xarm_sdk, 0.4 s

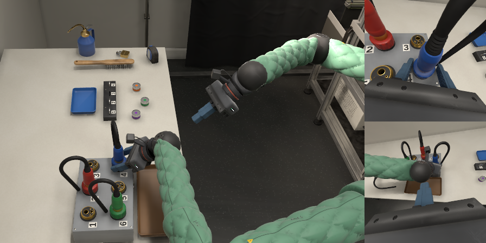R 627 430 312, 29 71 -64, 93 -38 0, 0. L 781 618 104, 64 43 -64, 55 -83 0, 59. Camera 45 1106 1183, 49 -51 -71, -67 -74 8
right.set_servo_cartesian([626.9, 430.4, 311.5, 179.6, -50.4, 68.3])
right.set_gripper_position(0)
left.set_servo_cartesian([781.1, 617.6, 103.9, -179.7, -49.9, 33.4])
left.set_gripper_position(457)

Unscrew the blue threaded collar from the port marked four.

right.set_servo_cartesian([627.0, 430.6, 311.2, 179.6, -50.3, 68.3])
left.set_servo_cartesian([780.3, 618.5, 103.3, -180.2, -50.0, 6.2])
